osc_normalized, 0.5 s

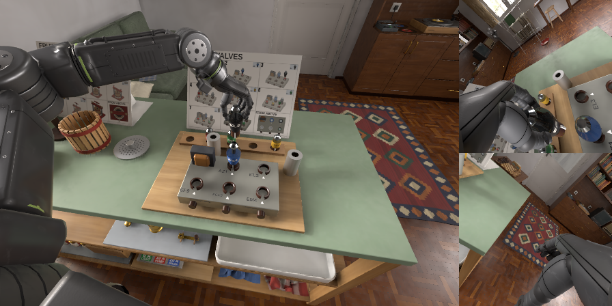R 348 -449 184, 0 0 -100, 100 0 0, 81, tips 13 -10 103, 18 89 104, 3 90 105, -11 90 102, -24 88 86. L 560 155 216, 0 1 -100, -58 82 1, 36, tips 13 -14 104, 17 -63 105, 3 -63 105, -10 -57 102, -23 -59 92. Base. Head 19 46. Camera 129 26 536, 66 23 -72, 32 -95 0

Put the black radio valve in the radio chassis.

[0.000, -0.005, -0.002, 0.000, 0.000, 0.000, -1.00, 0.000, 0.000, 0.000, 0.000, 0.000, 0.000, 0.000, 0.000, 0.000, 0.000, 0.000, 0.000, 0.000, 0.000, 0.000, -0.140, -0.505, -0.263, 0.000, 0.000, 0.000, 0.47, 0.000, 0.000, 0.000, 0.000, 0.000, 0.000, 0.000, 0.000, 0.000, 0.000, 0.000, 0.000, 0.000, 0.000, 0.000, 0.000, 0.000, 0.000, 0.000, 0.000]
